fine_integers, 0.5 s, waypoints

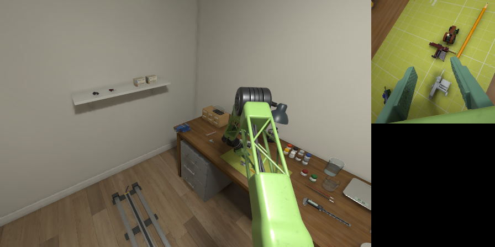R 956 -59 75, 4 -68 -73, -100 2 -7, 57. Base. Camera 27 214 906, 83 18 -53, 21 -98 0
95636,-5874,7480,17572,-18464,7614,5664,0,0,0

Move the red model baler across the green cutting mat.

96496,-8661,7556,11870,-22726,4084,5664,1,-4,0
